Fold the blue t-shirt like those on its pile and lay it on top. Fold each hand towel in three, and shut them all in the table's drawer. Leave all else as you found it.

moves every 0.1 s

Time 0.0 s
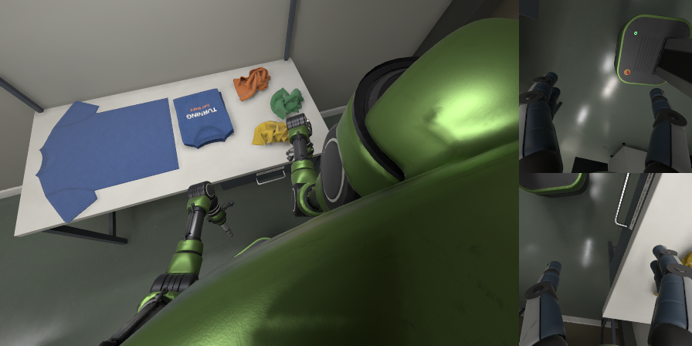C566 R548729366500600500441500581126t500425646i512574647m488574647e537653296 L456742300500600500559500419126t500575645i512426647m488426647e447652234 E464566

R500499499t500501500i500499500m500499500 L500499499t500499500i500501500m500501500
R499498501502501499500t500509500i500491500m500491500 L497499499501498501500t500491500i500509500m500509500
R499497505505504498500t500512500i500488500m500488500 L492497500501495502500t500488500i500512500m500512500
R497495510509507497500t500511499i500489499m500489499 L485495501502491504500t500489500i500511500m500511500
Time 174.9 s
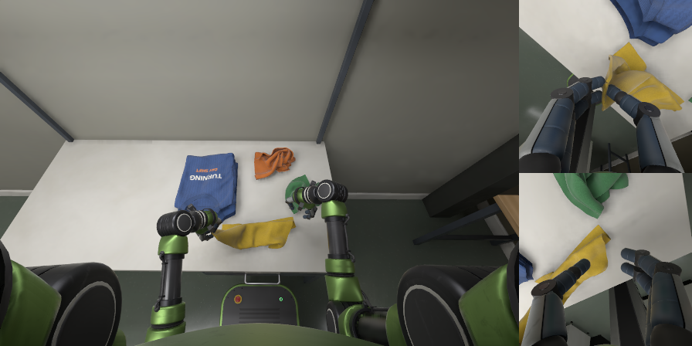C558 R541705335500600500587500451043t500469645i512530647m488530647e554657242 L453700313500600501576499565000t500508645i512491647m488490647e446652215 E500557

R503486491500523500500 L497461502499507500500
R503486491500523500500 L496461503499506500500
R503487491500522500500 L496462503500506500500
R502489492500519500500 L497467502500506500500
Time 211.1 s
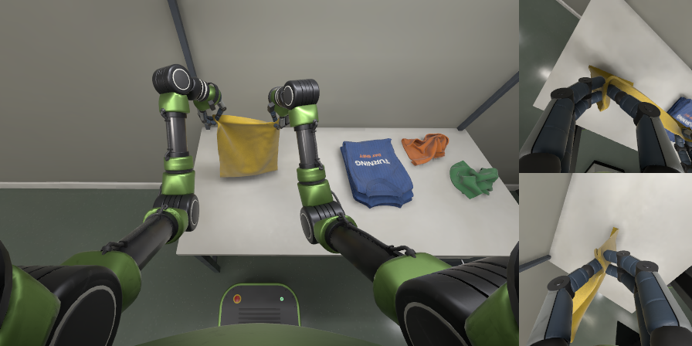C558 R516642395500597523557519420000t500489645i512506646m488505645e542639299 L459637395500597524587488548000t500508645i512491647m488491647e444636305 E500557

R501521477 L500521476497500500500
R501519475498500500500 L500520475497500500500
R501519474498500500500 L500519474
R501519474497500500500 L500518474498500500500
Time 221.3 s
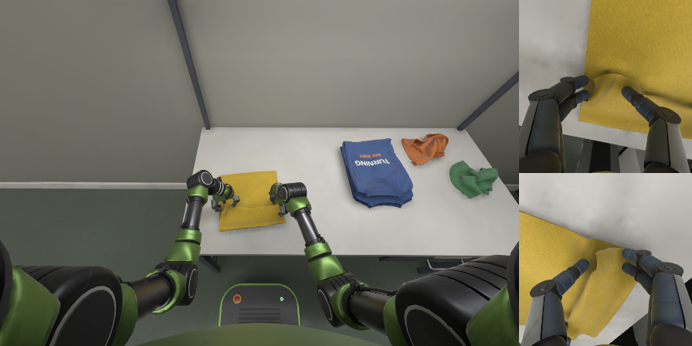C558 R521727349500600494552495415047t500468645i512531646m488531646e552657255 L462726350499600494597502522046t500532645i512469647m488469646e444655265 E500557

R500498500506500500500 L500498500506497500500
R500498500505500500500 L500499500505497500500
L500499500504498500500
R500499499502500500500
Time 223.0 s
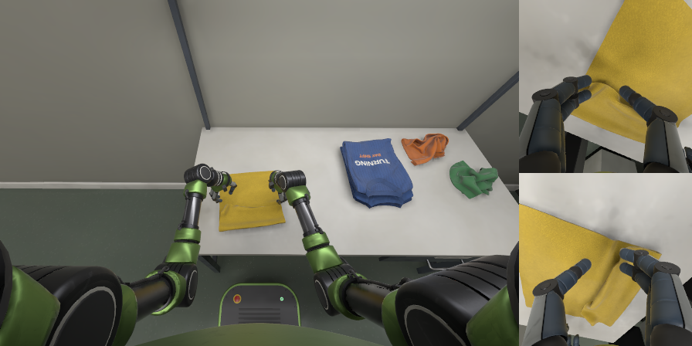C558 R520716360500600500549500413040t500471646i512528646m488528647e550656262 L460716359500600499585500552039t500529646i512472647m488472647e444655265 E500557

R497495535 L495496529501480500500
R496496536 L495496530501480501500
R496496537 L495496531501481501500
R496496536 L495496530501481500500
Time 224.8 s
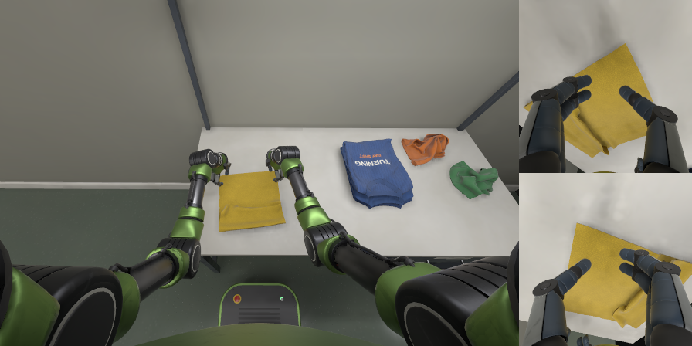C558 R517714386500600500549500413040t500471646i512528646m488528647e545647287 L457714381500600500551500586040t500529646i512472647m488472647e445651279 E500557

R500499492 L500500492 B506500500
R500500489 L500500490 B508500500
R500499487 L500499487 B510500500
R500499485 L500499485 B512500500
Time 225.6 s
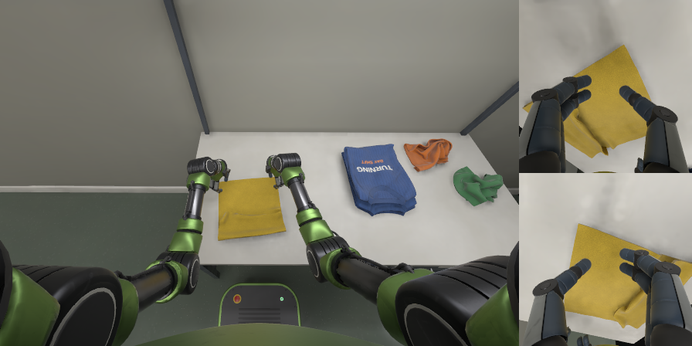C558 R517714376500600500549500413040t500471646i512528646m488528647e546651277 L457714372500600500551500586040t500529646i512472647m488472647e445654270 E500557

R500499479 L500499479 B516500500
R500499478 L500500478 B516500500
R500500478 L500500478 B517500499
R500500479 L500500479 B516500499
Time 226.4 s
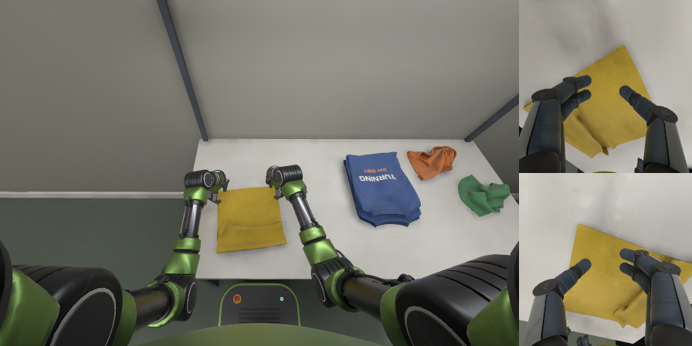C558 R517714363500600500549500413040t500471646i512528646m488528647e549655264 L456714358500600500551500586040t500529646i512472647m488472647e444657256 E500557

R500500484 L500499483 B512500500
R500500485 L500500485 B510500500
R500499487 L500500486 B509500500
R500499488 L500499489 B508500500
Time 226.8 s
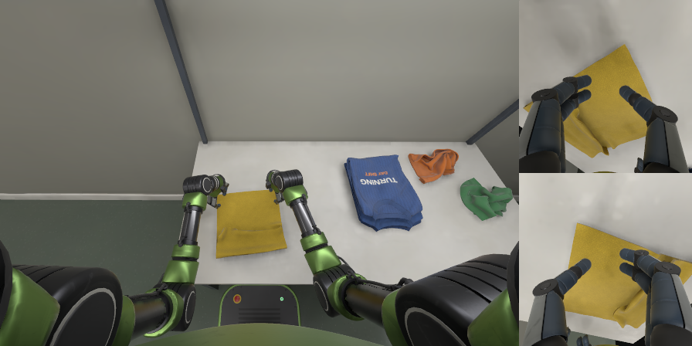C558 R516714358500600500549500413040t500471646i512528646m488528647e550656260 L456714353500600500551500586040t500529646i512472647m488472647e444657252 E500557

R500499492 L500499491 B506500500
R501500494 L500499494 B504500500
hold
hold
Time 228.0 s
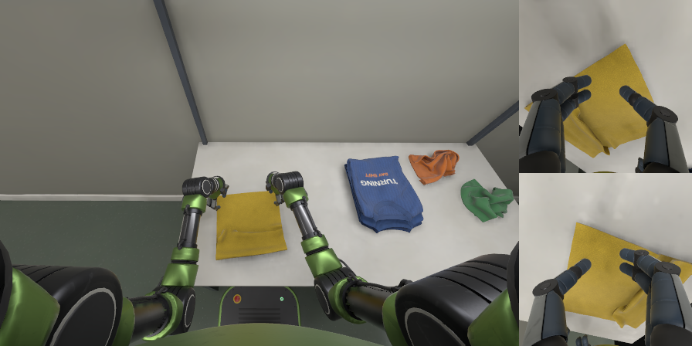C558 R516714357500600500551500414041t500470646i512528646m488528647e550656259 L456714352500600500552500585040t500529646i512472647m488472647e444657250 E500557

R499504504500486500500 L500504504500511500500t500501500
R499506506500481500500 L500506506500515500500
R499507507500478500500 L500506507500517500500
R498506508500477500500 L499507506500518500500
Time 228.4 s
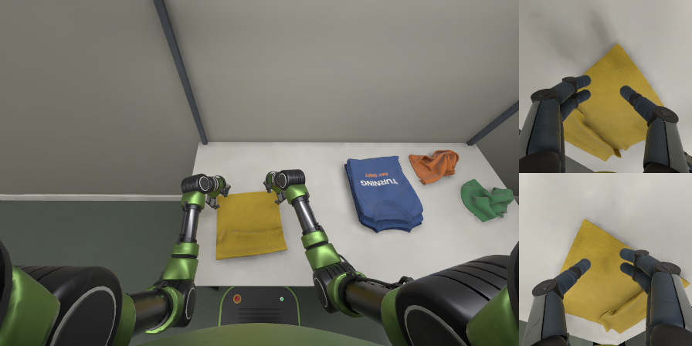C558 R516716359500600500568500427042t500470646i512528646m488528647e550655262 L456716354500600500566500575041t500530646i512471647m488471647e444657254 E500557

R498506507501477501500 L499507506500519500500
R498506506500477501500 L499507506500519500500
R498507507500477501500 L500507506500519500500
R498507507500478500500 L500506506500518500500
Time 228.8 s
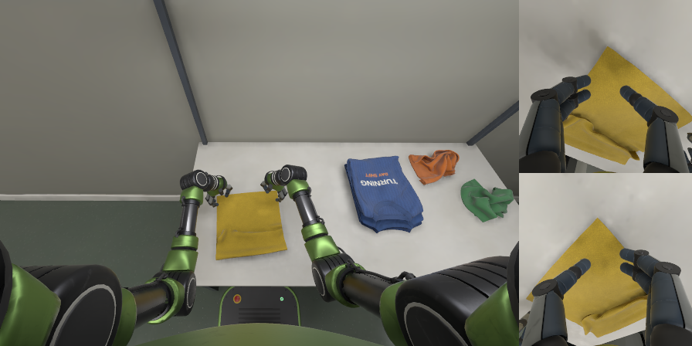C558 R515719362500600500586500448042t500470646i512528646m488528647e549654268 L456719356500600500581500559042t500530646i512471647m488471647e444656259 E500557

R498506508500478500500 L500507506500518500500
R498506507500477500500 L500506507500518500500
R498506507500477500500 L499507506500518500500
R498506506500477500500 L500506506500519499500
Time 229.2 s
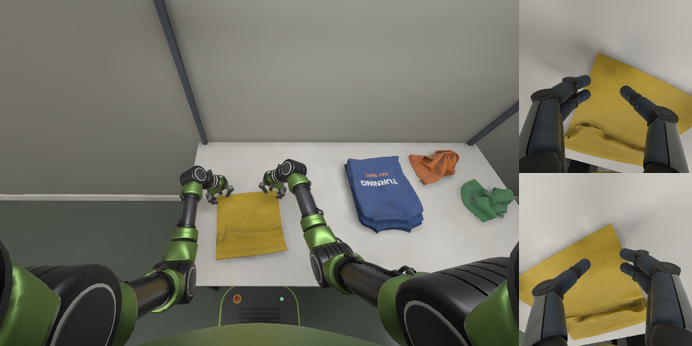C558 R514721364500600500596500473042t500470646i512528646m488528647e548652275 L456721359500600500592500540042t500530646i512471647m488471647e443655265 E500557

R499506505500477500500 L500506505500519500500
R499506505500478501500 L500506505500518500500
R499510505500481501500 L499510504500515500500
R499514505500485500500 L499514504500511500500
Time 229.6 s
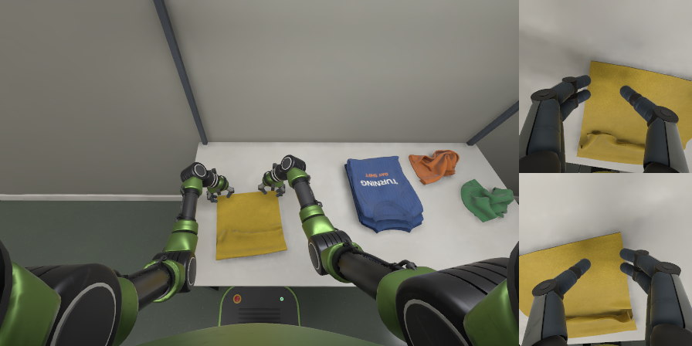C558 R514724366500600500600500497042t500470646i512528646m488529647e547649282 L456724360500600500598500521042t500530646i512471647m488471647e443654271 E500557

R499516504 L500517503500507500500
R500516502 L500516502
R500511499500499500500 L500511500
L500505499
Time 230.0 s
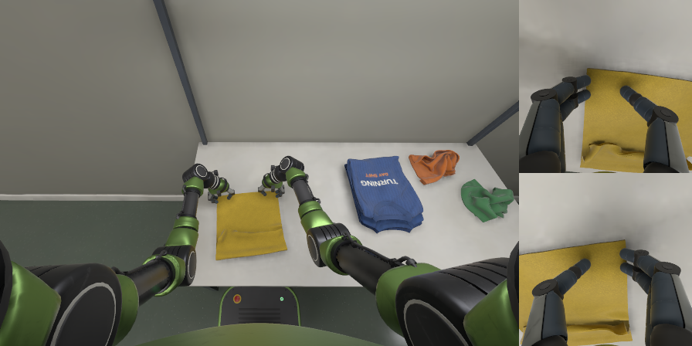C558 R514729367500600500600500503042t500470646i512528646m488529647e547647286 L456729361500600500599500517042t500530646i512471647m488471647e443653274 E500557

hold
hold
R499502499 L502502499
R497505499 L503504500
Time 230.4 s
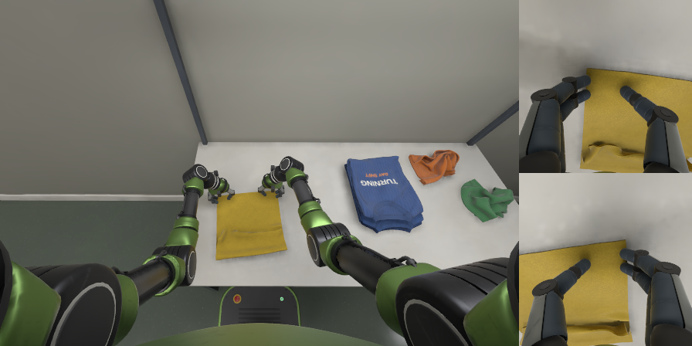C558 R514730367500600500600500502042t500470646i512528646m488529647e547647287 L456730361500600500599500517042t500530646i512471647m488471647e442653274 E500557

R497505499 L503505500
R499505499 L502504500
Ri500501501 L501503499
Lt500501500
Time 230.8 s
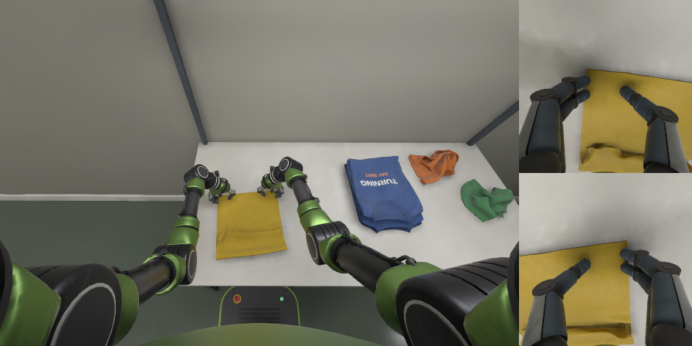C558 R513731368500600500600500503042t500470646i512528646m488529647e546646288 L456731362499600500599501517042t500529646i512471647m488471647e443652276 E500557

hold
Ri500501500
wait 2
R499503499t500505500i500496500m500495500 L502503499t500495500i500505500m500505500
R498503499 L503503499
R497503499t500505500i500495500m500495500 L504503499t500495500i500505500m500505500
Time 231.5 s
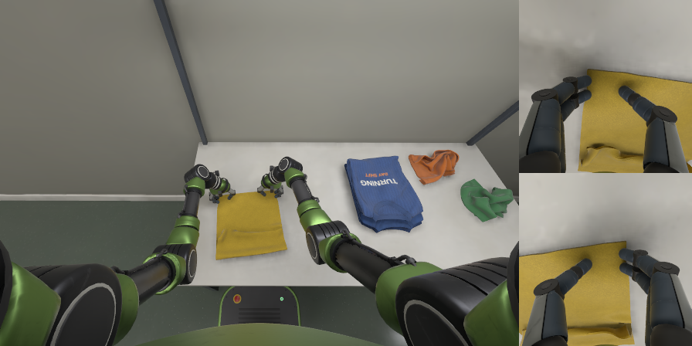C558 R513731368500600500600500503036t500473645i512526646m488527647e546646289 L456731363499600500599501517036t500526645i512473647m488473647e443652276 E500557

R497503498t500505500i500496500m500495500 L504503499t500495500i500505500m500505500
R497503498t500505500i500496500m500495500 L504503498t500495500i500505500m500505500
R497503498t500505500i500496500m500495500 L504503498t500495500i500505500m500505500
R497503498t500505500i500496500m500495500 L504503498t500495500i500505500m500505500
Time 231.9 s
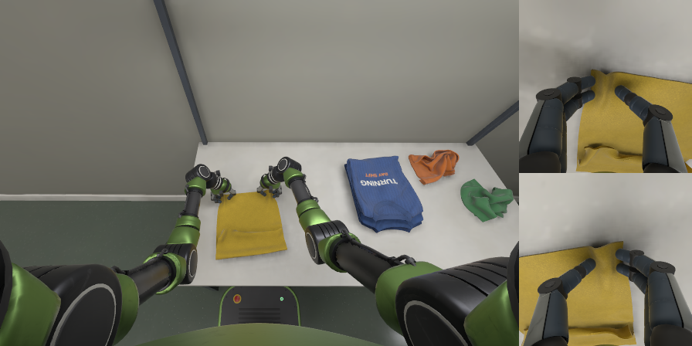C558 R512731368500600500600500503028t500477645i512522646m488523646e545646289 L458731363499600500599501517027t500522645i512478646m488478646e443652276 E500557

R497503498t500505500i500496500m500495500 L504503499t500495500i500504500m500504500
R497502498t500505500i500496500m500496500 L504503499t500495500i500504500m500504500
R497502498t500505500m500496500 L504502499t500495500i500504500m500504500
R497503498t500505500i500496501m500496501 L504502499t500495500m500504500
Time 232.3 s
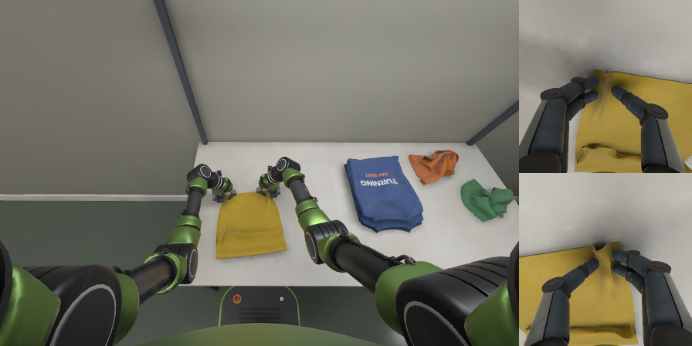C558 R510731368500600500600500503017t500483646i512517646m488517646e545646289 L459731363500600500599500517016t500516645i512483646m488483646e443652276 E500557

R497503498t500505500m500496501 L504502499t500495500i500504501m500504501
R497503498t500505500i500496500m500496500 L504503499t500495500m500504501
R497503498t500505500i500495500m500495500 L503503499t500495500i500504500m500504500
R497503498t500506500i500495500m500495500 L504503499t500494500i500505500m500506500
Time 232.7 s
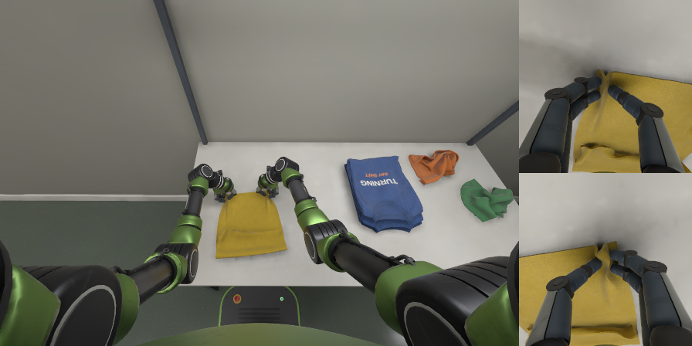C558 R509731368500600500600500503010t500487646i512514647m488513647e544646289 L460731363500600500599500517008t500512646i512486647m488487647e444652277 E500557

R497503498t500506500i500495500m500495500 Lt500494500i500505500m500506500
Rt500501499i500494499m500494499 L503503498t500498499i500505500
Ri500499499m500493499 Lt500496498i500502499m500502499
Rt500504498i500499499m500498499 Lt500485493i500510496m500511495
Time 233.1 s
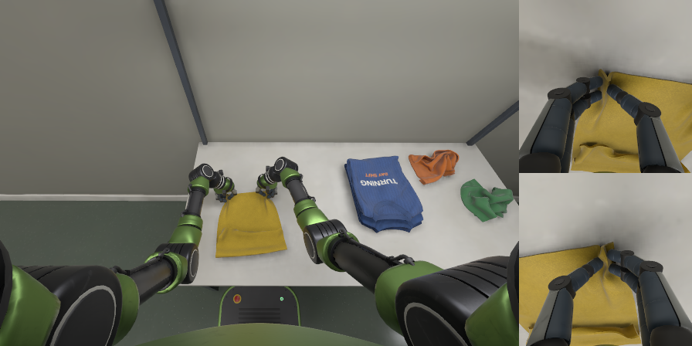C558 R508731368500600500600500503006t500488646i512511647m488510647e544646289 L461731363499600500599500517005t500510646i512488647m488489647e444652277 E500557

Rt500515494i500492497m500491496 Lt500475487i500518492m500518491
Rt500525488i500483493m500484492 Lt500470481i500523488m500523488
Rt500529483i500478490m500478489 Li500523489
R500502499
Ri500479490
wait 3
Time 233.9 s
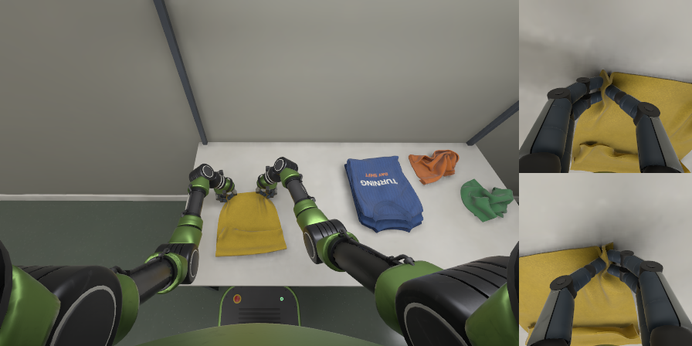C558 R508731368500600500600500503000t500492645i512510646m488509646e544646289 L461731363500600500599500517000t500507645i512489646m488491646e444652276 E500557

R500497498501501500500 L500499497
R500492496501502500500 L500493496501499499500
R500484495502503501500 L500485495502498499500t500472482
R500476493503504501500 L500476494503497500500
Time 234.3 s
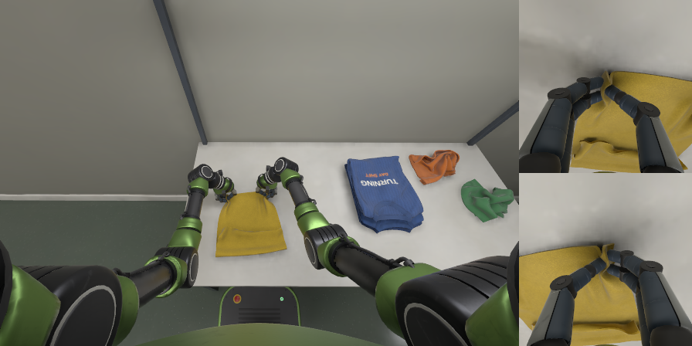C558 R508728366500600501600500500000t500492645i512510646m488508646e545647285 L461728361500600502598499518000t500507645i512489646m488491646e444653273 E500557

R500467492504505501500 L499467494504497500500
R500461492505506500500 L499461493504497500500
R500457493505507500500 L499457495505496500500
R499456494505507500500 L499456496505496500500
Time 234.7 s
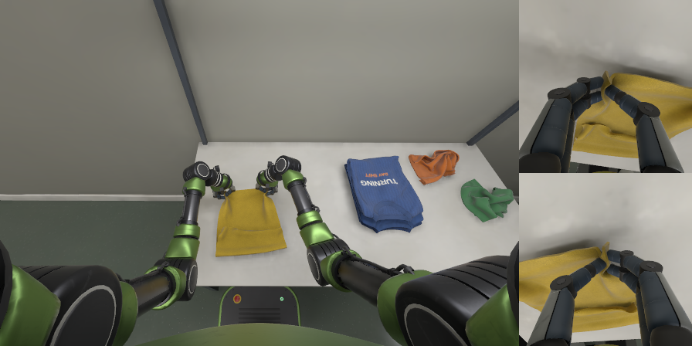C558 R508715365500600507600501493000t500492645i512509646m488508646e546651277 L461715360500600507598498522000t500507645i512489646m488491646e444655267 E500557

R499456495504506501500 L499456497505496499500
R499456496504506501500 L499456498504497499500
R500456496504506501500 L499456498504497500500
R500456497505506500500 L500456498504497500500
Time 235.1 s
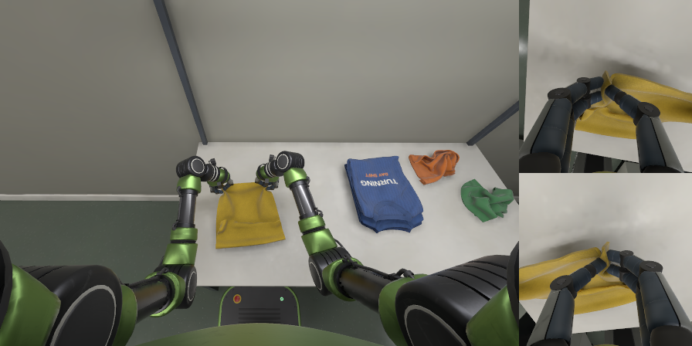C558 R508700363499599512599503486000t500492645i512509646m488508646e547653271 L460700360500599512597496526000t500507645i512490646m488491646e444656263 E500557

R500456497504506500500 L500456499504496500500
R501456497504506500500 L500456500504496500500
R500456498504506501500 L500456501504496500500
R500456500504506501500 L500456502504497499500
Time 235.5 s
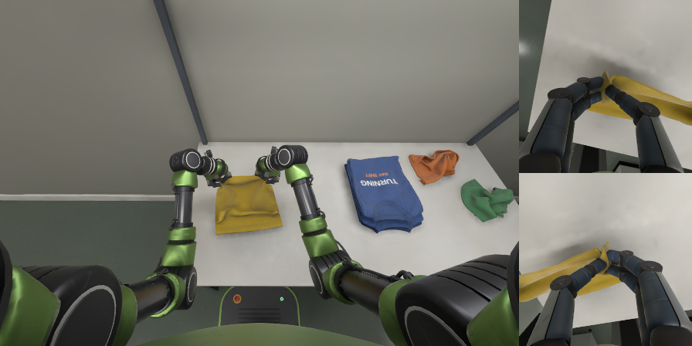C558 R508685363500598518598504479000t500492645i512509645m488508646e548654269 L460685360500598517595495530000t500507645i512490646m488491646e444656262 E500557

R500457503503505501500 L501456505503497499500
R500457507503505501500 L500457508503498499500
R501458510503505501500 L500458512503498500500
R501459513503505501500 L500459515503498500500
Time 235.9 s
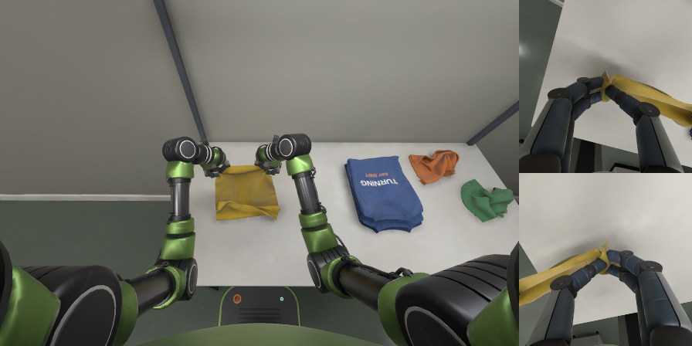C558 R508671366500598521596506473000t500492645i512509645m488508646e546653273 L460671364500598521594493532000t500507645i512490646m488491646e444655267 E500557

R501460515503504501500 L501460518503497500500
R500461517502504501500 L501461520
R501462519502504501500 L501462521502498499500
R500462520502504501500 L500463522502498499500
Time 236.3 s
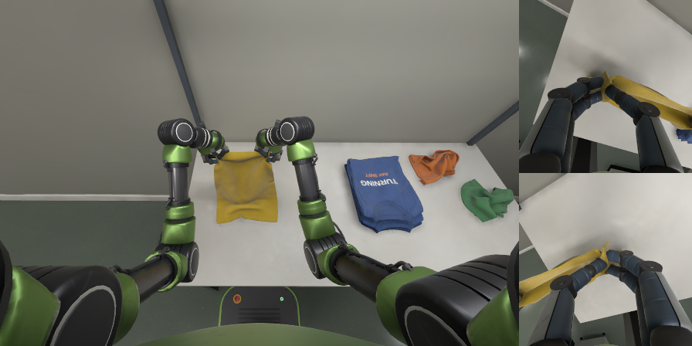C558 R508658372499597524595508469000t500492645i512509645m488508646e544650280 L460658371500597524594491534000t500507645i512490646m488491646e444652277 E500557

R501463521503504501500 L500463523503498499500
R500463522503504500500 L500463523503498500500
R501464522503504500500 L500463524503498500500
R501464522502503501500 L500464524502498500500
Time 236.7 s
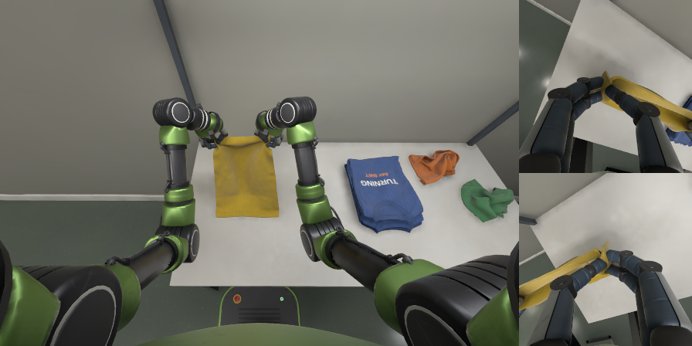C558 R508646380500596527593509465000t500492645i512509645m488508646e542645290 L460646379500596526593490536000t500507645i512490646m488491646e444647288 E500557

R501464523502503501500 L500464525502498499500
R501465524502503501500 L501465526502498499500
R501465524503504501500 L501465526503498500500
R501466523 L500465526503498500500
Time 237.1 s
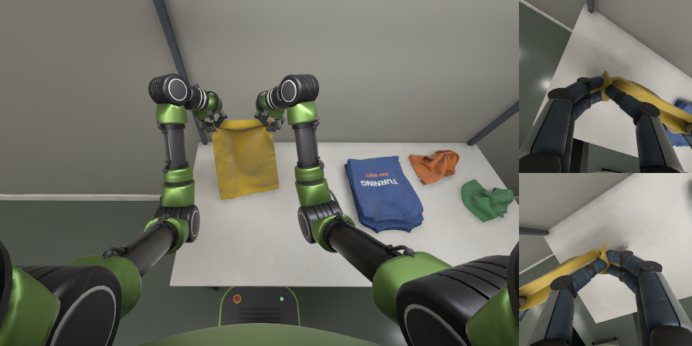C558 R508635387500596529592511462000t500492645i512509645m488508646e541638299 L460635387500596528592488538000t500507645i512490646m488491646e444640299 E500557

R500468521502503501500 L500468523
R500472518502503501500 L500473519502499500500
R500478514 L500479514502499500500
R501484509 L501484510
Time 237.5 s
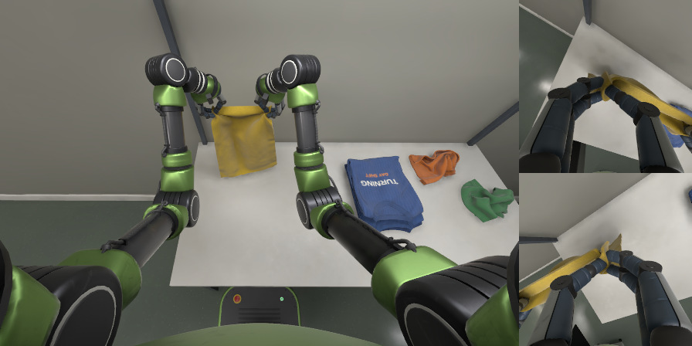C558 R508625395500595531590513459000t500492645i512509645m488508646e539632306 L460625395500595531591487539000t500507645i512490646m488491646e444634307 E500557

R501490505 L501489506
hold
hold
hold
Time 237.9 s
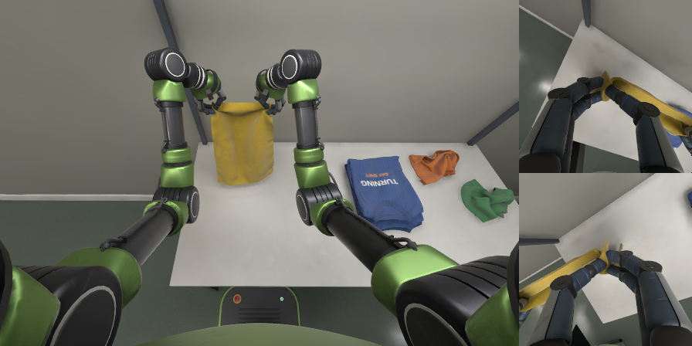C558 R508624396500595531590513459000t500492645i512509645m488508646e539630308 L461624396500595531591487539000t500507645i512490646m488491646e444632309 E500557

hold
hold
hold
hold
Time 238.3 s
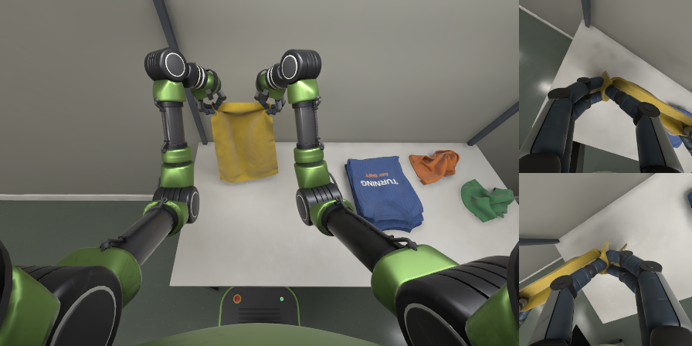C558 R508624396500595531590513459000t500492645i512509645m488508646e539630308 L461624396500595531591487539000t500507645i512490646m488491646e444632309 E500557

hold
hold
hold
hold
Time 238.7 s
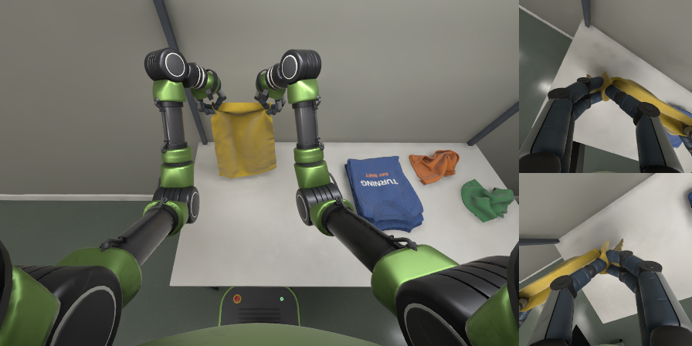C558 R508624396500595531590513459000t500492645i512509645m488508646e539630308 L461624396500595531591487539000t500507645i512490646m488491646e444632309 E500557

hold
hold
hold
hold
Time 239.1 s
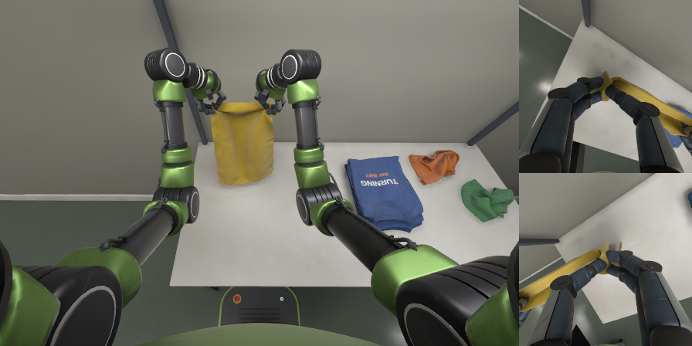C558 R508624396500595531590513459000t500492645i512509645m488508646e539630308 L461624396500595531591487539000t500507645i512490646m488491646e444632309 E500557

hold
hold
hold
hold
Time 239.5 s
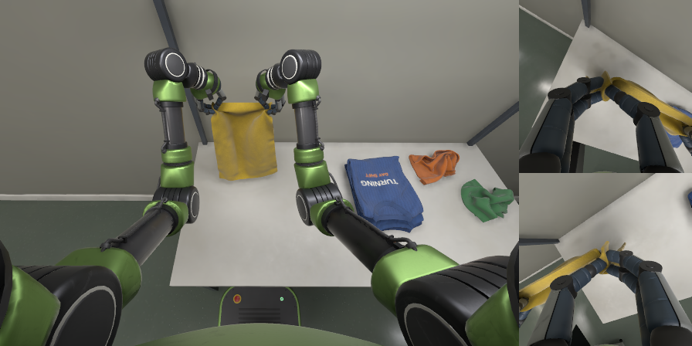C558 R508624396500595531590513459000t500492645i512509645m488508646e539630308 L461624396500595531591487539000t500507645i512490646m488491646e444632309 E500557

hold
hold
hold
hold
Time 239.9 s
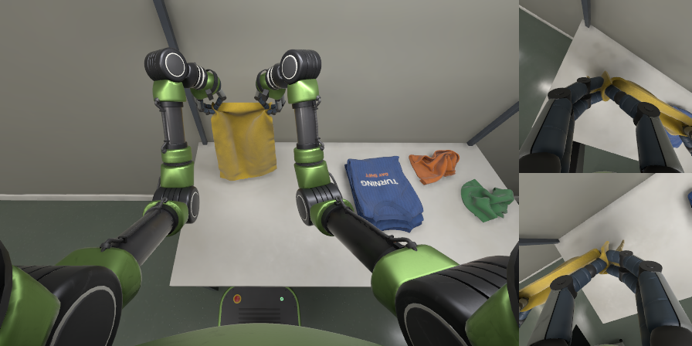C558 R508624396500595531590513459000t500492645i512509645m488508646e539630308 L461624396500595531591487539000t500507645i512490646m488491646e444632309 E500557

hold
hold
hold
hold
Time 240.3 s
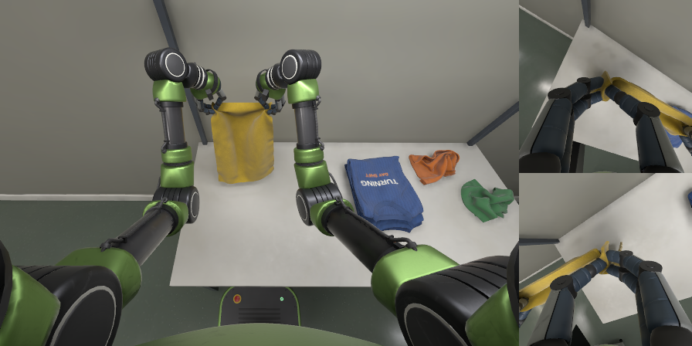C558 R508624396500595531590513459000t500492645i512509645m488508646e539630308 L461624396500595531591487539000t500507645i512490646m488491646e444632309 E500557

hold
hold
hold
hold
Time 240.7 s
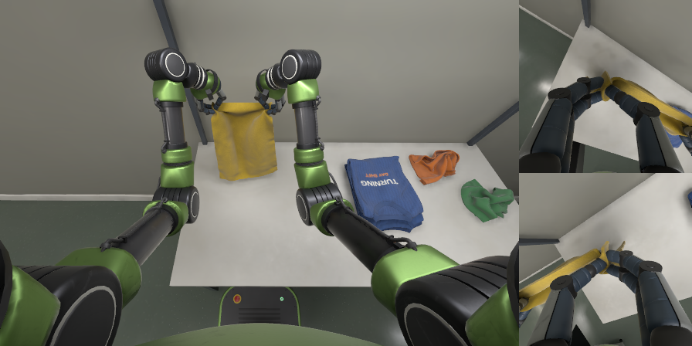C558 R508624396500595531590513459000t500492645i512509645m488508646e539630308 L461624396500595531591487539000t500507645i512490646m488491646e444632309 E500557

hold
hold
R501503497 L500503497499500500500
R501507496499500500500 L500507496
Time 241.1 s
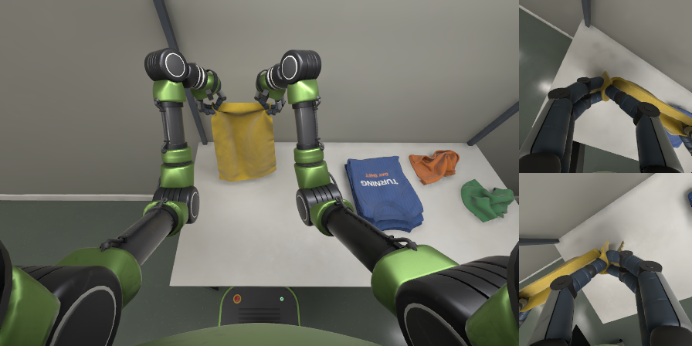C558 R508624395500595531590513459000t500492645i512509645m488508646e539630308 L461624396500595531591487539000t500507645i512490646m488491646e444632309 E500557

R500513494 L500513494498500500500
R500517492498501500500 L500517492
R500523488498501500500 L500523488498500500500
R501526485498500500500 L500526485498500500500
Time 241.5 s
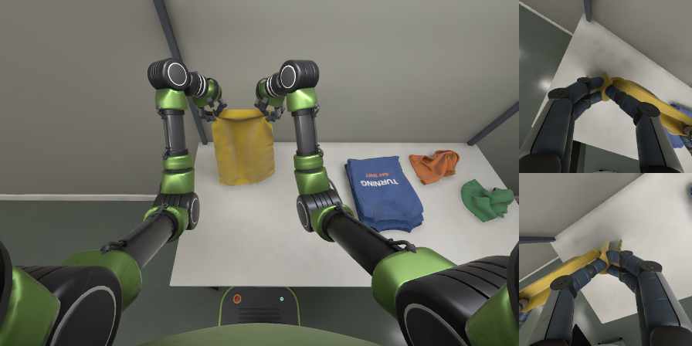C558 R508631393500596529590512458000t500492645i512509645m488508646e539633305 L460631393500596529591488539000t500507645i512490646m488491646e444635305 E500557

R501527481497499500500 L500528481497500500500
R501526479496498499500 L501527479496501500500
R500525477496498499500 L501525477496502501500
R500524475496497499500 L500524475496503501500
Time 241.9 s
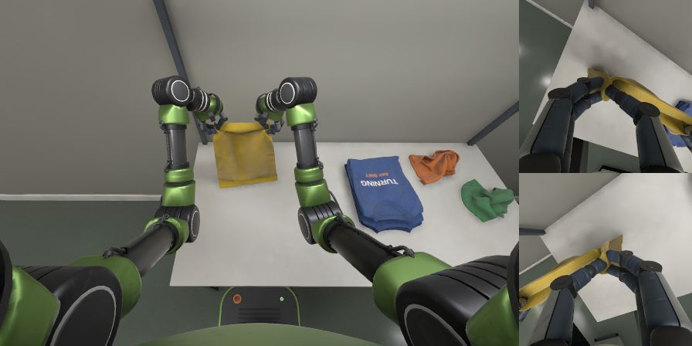C558 R508640386500597525591510460000t500492645i512509645m488508646e541639299 L460640387500597525592490539000t500507645i512490646m488491646e444640299 E500557

R500523474496498500500 L500522474496502501500
R501522473496498500500 L500522473496502500500
R501522472496498500500 L500521472496502500500
R501521472497498499500 L500521472497502500500
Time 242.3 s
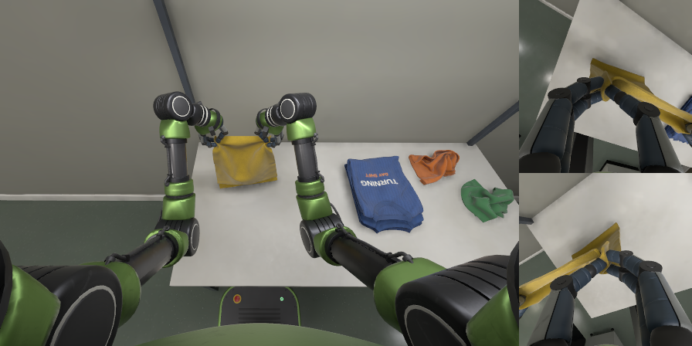C558 R508648377500598521592508462000t500492645i512509645m488508646e542644292 L460648378500598521593492537000t500507645i512490646m488491646e444645291 E500557

R500521472497498499500 L500521472497502501500
R500521472497498499500 L501521472497502501500
R500521472497498500500 L501521472497502501500
R501521472497498500500 L501521472496502500500
